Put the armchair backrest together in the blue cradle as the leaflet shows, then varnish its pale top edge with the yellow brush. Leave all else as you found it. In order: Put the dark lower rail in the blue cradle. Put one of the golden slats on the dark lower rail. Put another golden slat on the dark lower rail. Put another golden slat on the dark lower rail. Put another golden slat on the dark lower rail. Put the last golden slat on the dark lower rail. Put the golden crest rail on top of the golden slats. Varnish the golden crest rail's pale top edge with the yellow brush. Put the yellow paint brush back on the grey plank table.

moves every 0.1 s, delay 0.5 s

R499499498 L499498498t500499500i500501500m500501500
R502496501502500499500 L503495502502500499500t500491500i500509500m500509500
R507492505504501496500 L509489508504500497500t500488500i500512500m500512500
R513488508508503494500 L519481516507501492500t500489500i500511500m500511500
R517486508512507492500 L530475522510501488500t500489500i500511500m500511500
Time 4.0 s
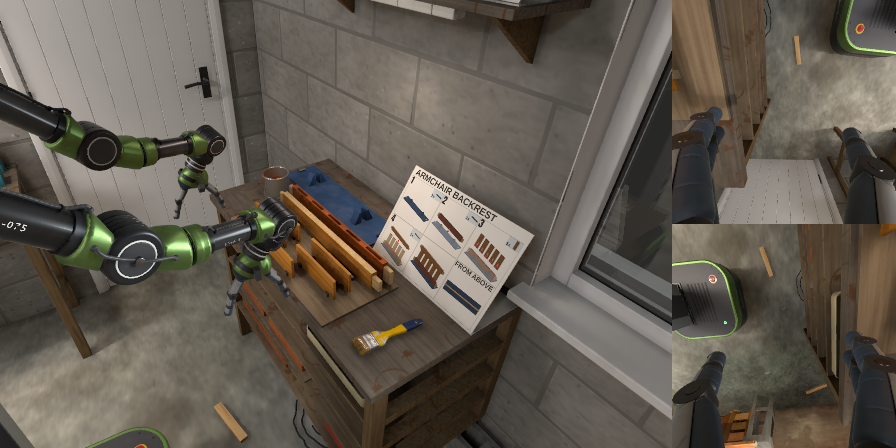C536 R449697446500600500587500549126t500425646i512574647m488574647e409613394 L387697548500600500413500451126t500575645i512426647m488426647e351614492

R519486502515511493500 L544473521514502481500t500489500i500511500m500511500
R519488493517516494500 L557475516516502475500t500489500i500511500m500511500
R516491481518521496500 L565479504516502469500t500489500i500511500m500511500
R512493471518526499500 L570481494515502465500t500489500i500511500m500511500
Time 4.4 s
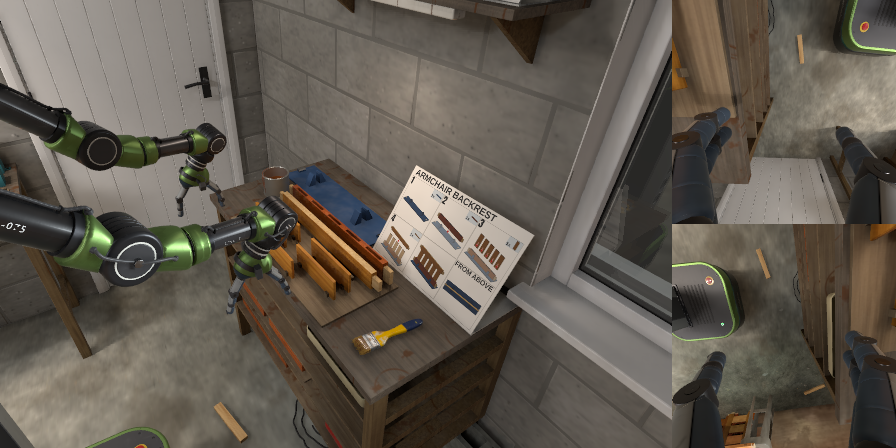C536 R451696447502600503587497548126t500425646i512574647m488574647e409614393 L389695550502600503413503451112t500565646i512436647m488436647e351614492

R508493463518528502500 L570482482513501462500t500489500i500511500m500511500
R504493459517529505500 L569480474511500460500t500489500i500511500m500511500
R500492457516529507500 L564476467508498459500t500489500i500512500m500512500
R498490456516529509500 L560471463506496458500t500488500i500512500m500512500
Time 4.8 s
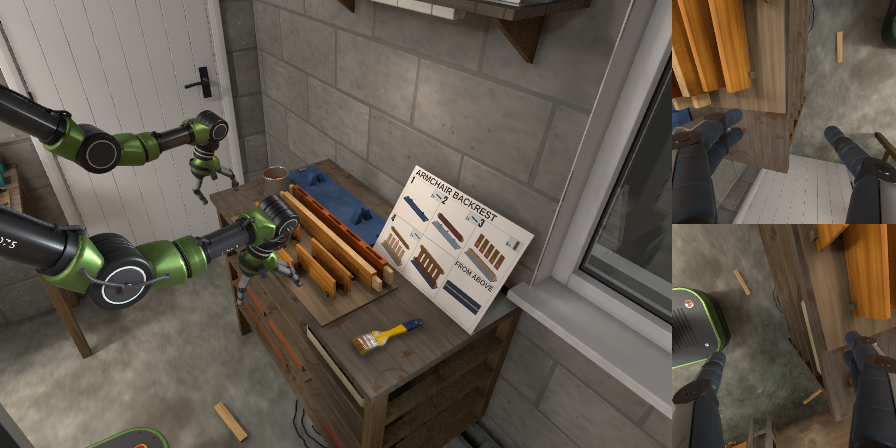C536 R458691448512597519593482533126t500425646i512574647m488574647e406620386 L406687558525595518416531456087t500553646i512449647m488449647e351615490

R496488456515529511500 L553464461503495458500t500496499i500503499m500503499
R495486457515529512500 L545458461500493457500t500486497i500510498m500510498
R493484458515528513500 L535453462497491457500t500496499i500503499m500503499
R493482459515527514500 L526450465495490458500t500488497i500509498m500509498
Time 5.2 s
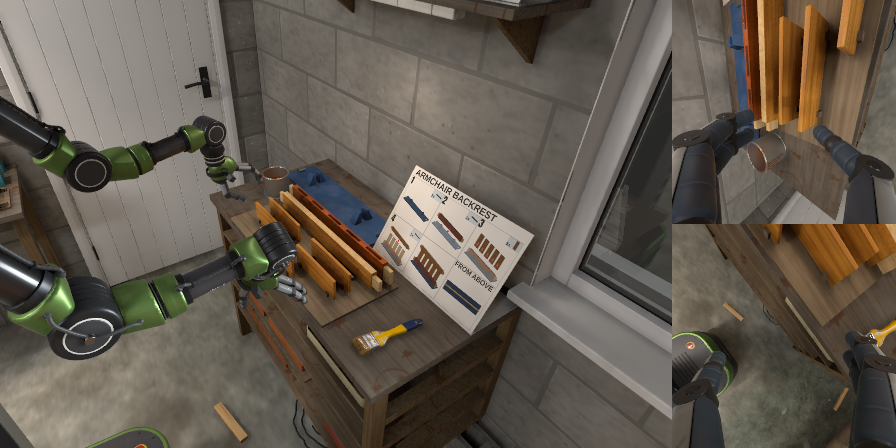C536 R461689436518592534598482497126t500425646i512574647m488574647e398630369 L432680553563571531438570464061t500540646i512461647m488461647e348622481

R493480460515526515500 L517448469492488459500t500503501i500499501m500499501
R493477462515526516500 L508447475489487460500
R494475462516525516500 L499449480487485461500
R494473462517524517500 L492451486485484462500
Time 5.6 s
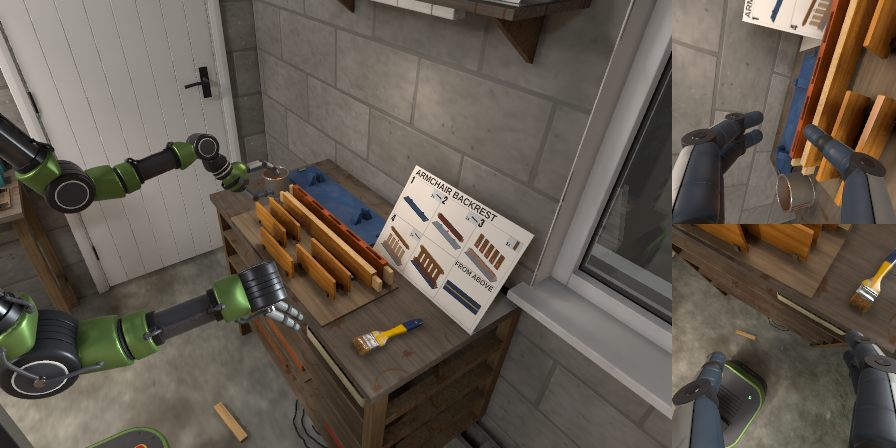C536 R460684421520588543592499460126t500425646i512574647m488574647e387635357 L451667540586532539482592464039t500527644i512471646m488471646e342629469

R496471462518523517500 L484456491483484463500
R498469461518523518500 L479460496481483465500
R500466459519522518500 L474467500479482466500
R502464457520520518500 L472473503478482468500
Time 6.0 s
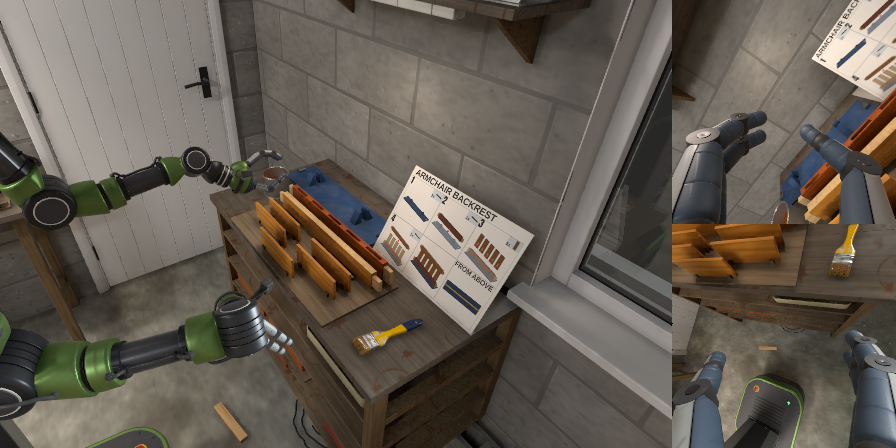C536 R458677408519583553573524436126t500425646i512574647m488574647e377637349 L457648530586494551531585457038t500527645i512473646m488473646e335634460

R505462454520518518500 L468482506475480468500
R506462452520516517500 L464488508470478466500
R508463450520514515500 L464496507468477467500
R509464448519513513500 L467504505468478471500
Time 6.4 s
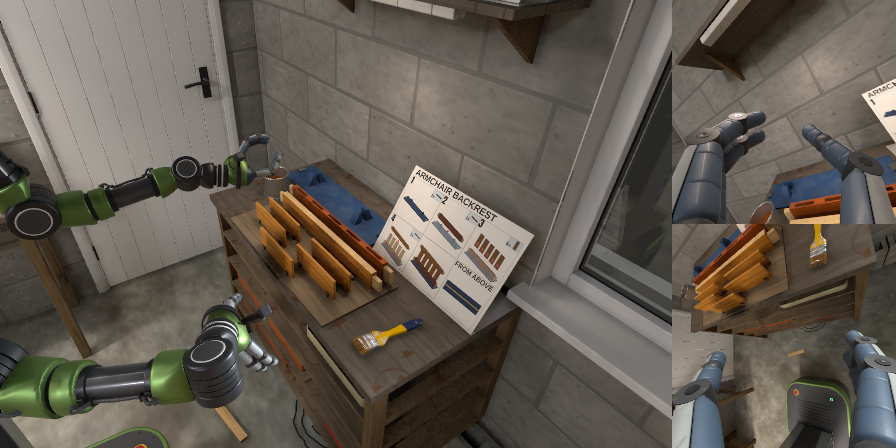C536 R457666394519574564544552427126t500425646i512574647m488574647e369638347 L452632528566473570571553453040t500529645i512472647m488472647e329636453

R509466446517510511500 L472513501468479475500
R508467446515508510500 L477520497468480478500
R508469445514506508500 L482525492467480480500
R507470444512506507500 L488528486467480481500
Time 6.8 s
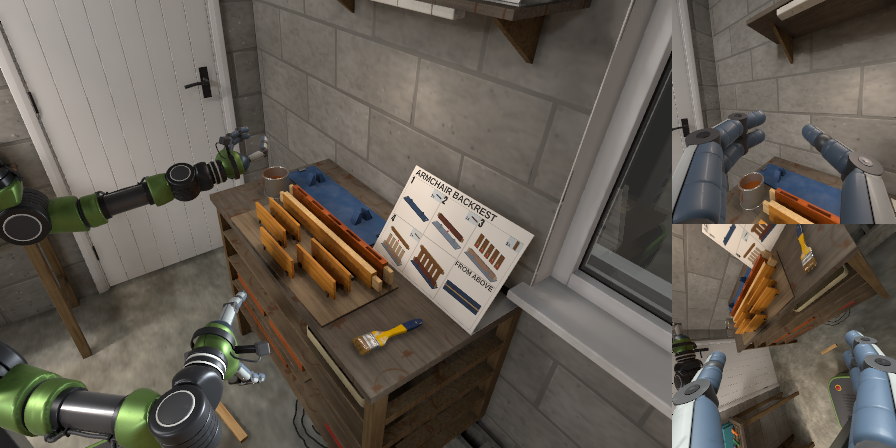C536 R459653379519561577515575436126t500425646i512574647m488574647e367638346 L440626531536479591593505464040t500529645i512472647m488472647e326637450

R506472445510504506500 L494529478466480483500
R504475449509503505500 L500529470464481485500
R502479457507502504500 L506528460463482487500
R501484467505502503500 L513524451462483489500
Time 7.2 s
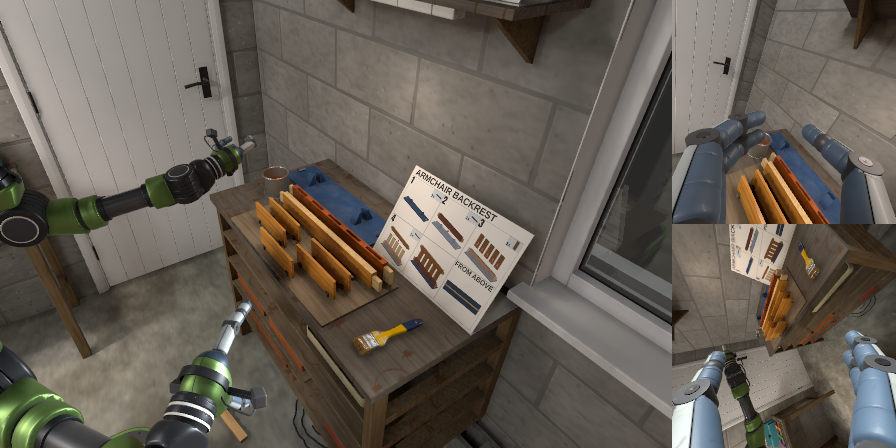C536 R463641360522547585496588452126t500425646i512574647m488574647e372638344 L431632531510509599594467494040t500529645i512472647m488472647e327637448

R500489479 L519517441462484491500
R499494490 L523508435462485494500
L525499431464488496500
R498498500500500500500 L526489430467490498500
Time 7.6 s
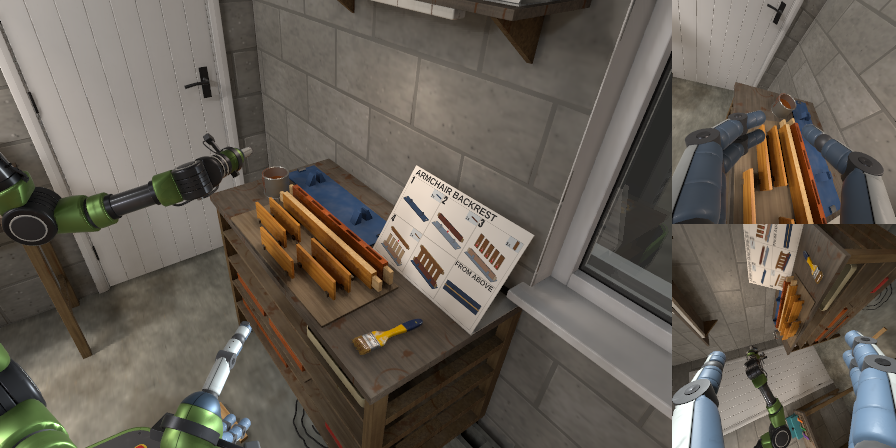C536 R465631341523538590487593464126t500425646i512574647m488574647e380637337 L429643523494549587583454532040t500529645i512472647m488472647e333636448

L525481434471492499500
L522476440475494500500
L517476450480496501500
L512479461485498501500
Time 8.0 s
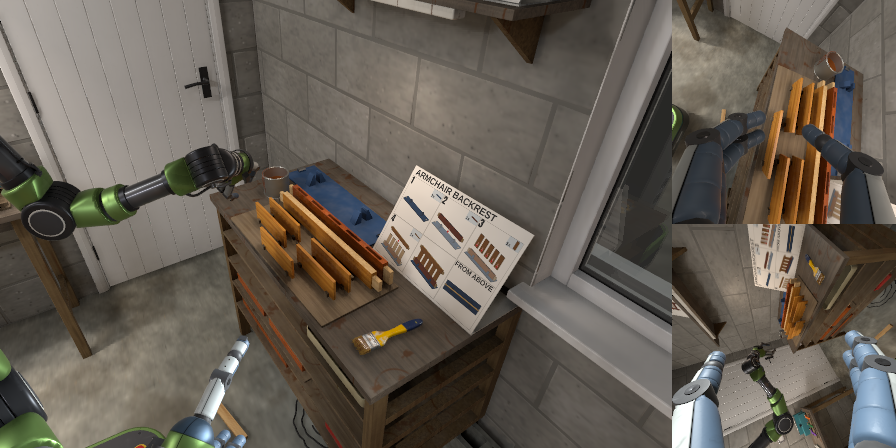C536 R466628334524535591485593467126t500425646i512574647m488574647e384635332 L436650502487582555569467565040t500529645i512472647m488472647e346632448

L507485475490498501500
hold
hold
hold
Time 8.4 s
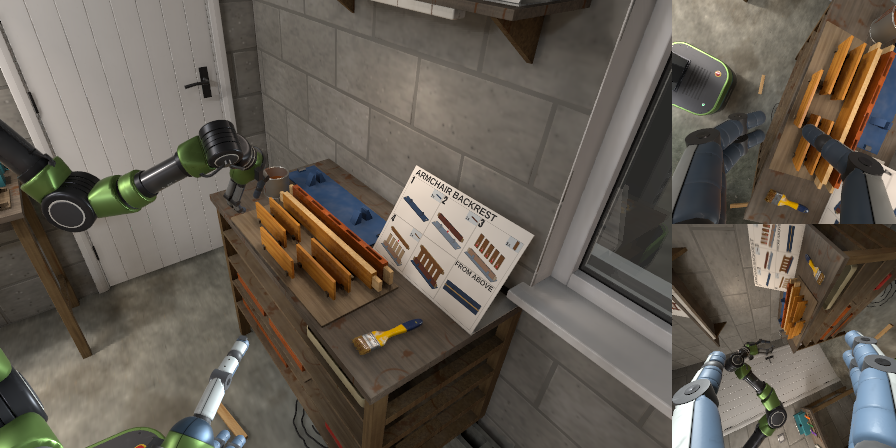C536 R466628334523535591485593468126t500425646i512574647m488574647e384635332 L445644478485596524562490578040t500529645i512472647m488472647e360625446

hold
hold
hold
R498498500 L498498501
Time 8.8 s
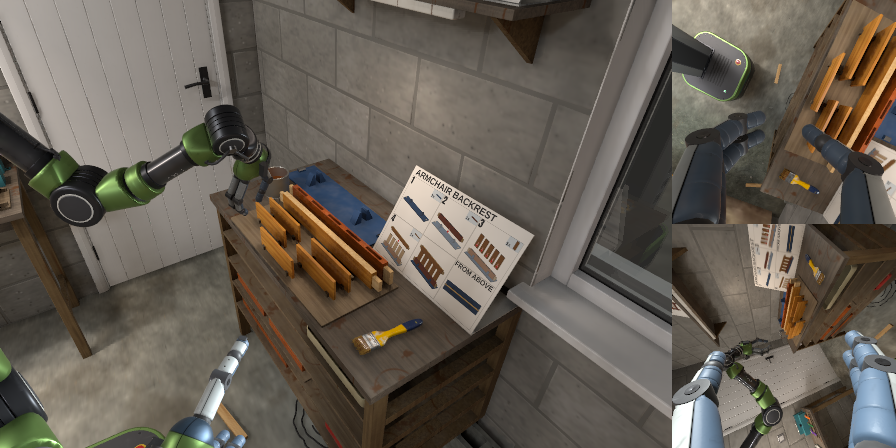C536 R466628334523535591485593468126t500425646i512574647m488574647e383635332 L448640469483598513561500580040t500529645i512472647m488472647e367620445

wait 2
R498499501
L498500501
hold
B500501499
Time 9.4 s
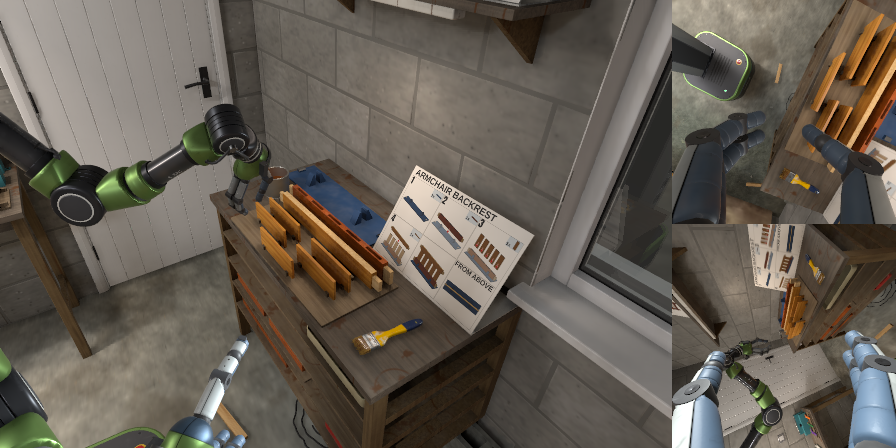C536 R466628334523535591485593468126t500425646i512574647m488574647e384635332 L448639469484598512560500580040t500529645i512472647m488472647e367620445

B503508495
B509519487
B515532478
B520543471
B523550466
B525554463
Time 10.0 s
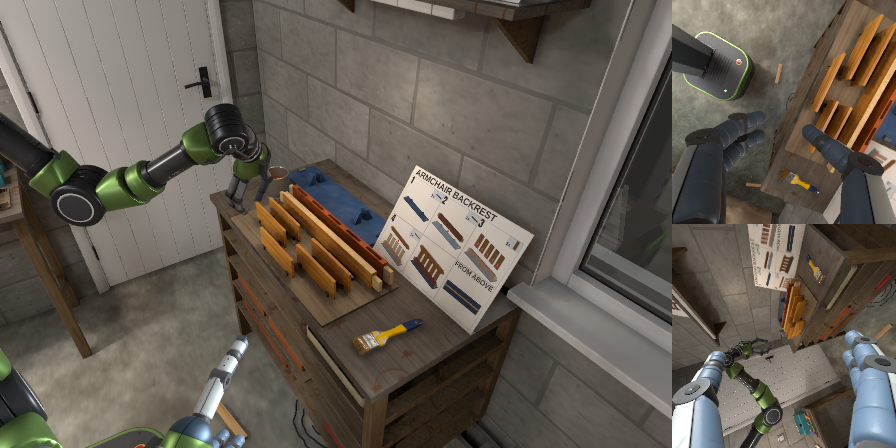C536 R466628334524535591485593468126t500425646i512574647m488574647e383635332 L448639470484598512560500580040t500529645i512472647m488472647e367620445

L499499499 B526554462
B525551464
B521545469
B516536475
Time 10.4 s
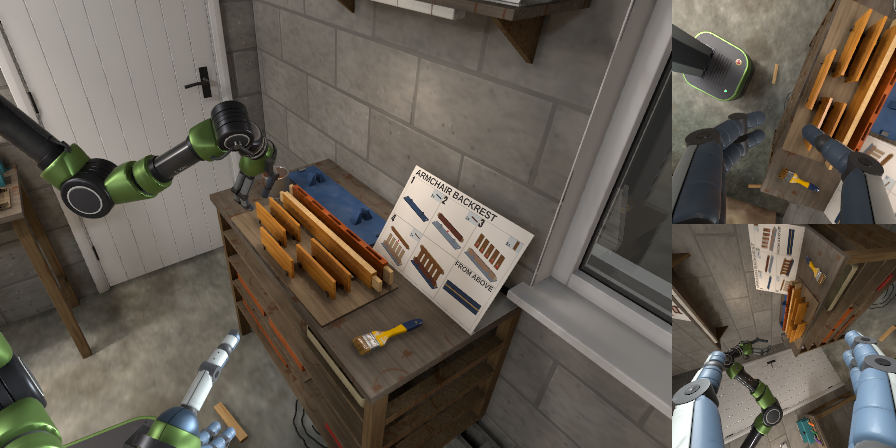C536 R461628338529535589483593469126t500425646i512574647m488574647e379635343 L452639475484598514565500576040t500529645i512472647m488472647e370620457

B511525482
B506512491
B502503498
B500500500
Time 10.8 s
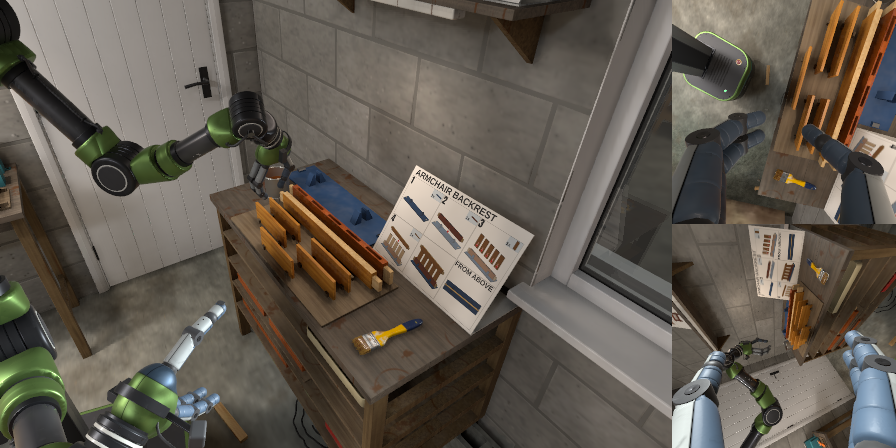C536 R454627351539536585479593470126t500425646i512574647m488574647e373635362 L460639487486598515573500568040t500529645i512472647m488472647e376620476

B500502499
B501503498
B502504497
B502505497
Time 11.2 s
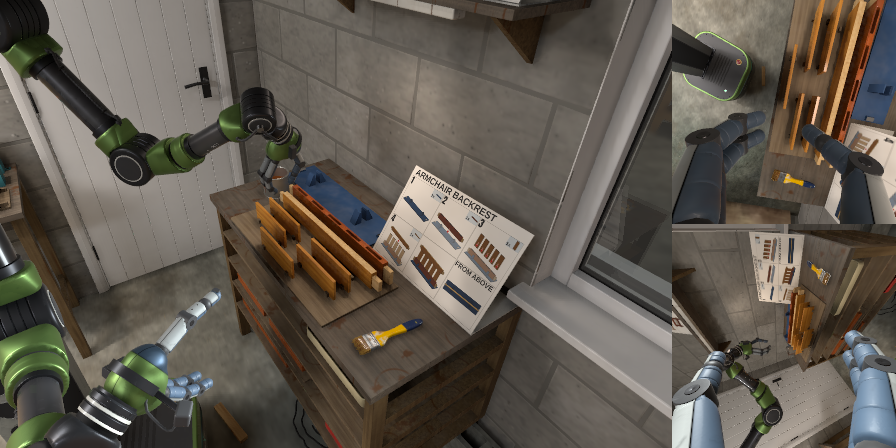C536 R451627356544536583478593471126t500425646i512574647m488574647e370635372 L464640492487598515577500564040t500529645i512472647m488472647e380620485

B502506496
B503507496
B503507495
B503508495
